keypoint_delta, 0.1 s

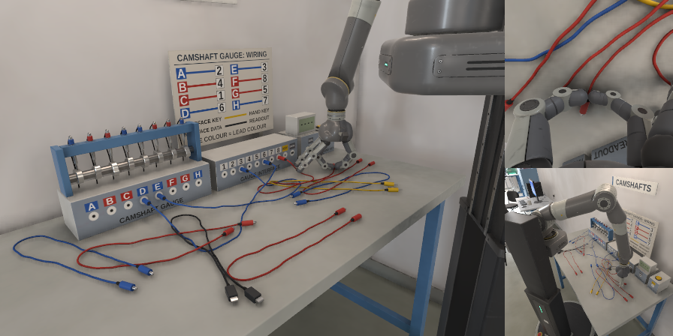R 270 398 1118, 0 100 0, -100 0 -3, 0, tips 0 -14 158, 30 126 156, 0 9 160, -30 125 157. Base. Camera 1255, -1 33 95, 100 4 0

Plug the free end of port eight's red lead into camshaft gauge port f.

R500497499500500500500500500t500503500i500499501m500496500r500500500 B500500500
